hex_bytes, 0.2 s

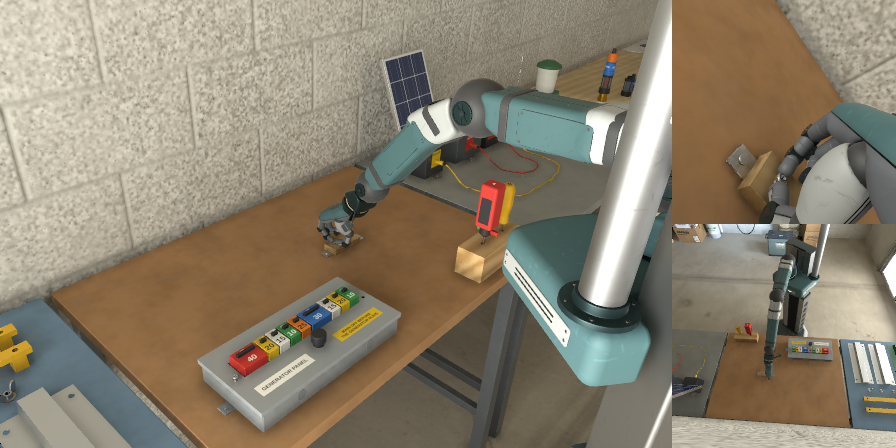R 16 774 1235, 10 99 12, -76 0 65, 1, tips 18 34 106, 19 57 107, 6 43 71. Base. Camera 1588, 1 50 86, 100 -2 0

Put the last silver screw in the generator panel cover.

7FB8047CE800800800FFF800800800800800800800800800800800800
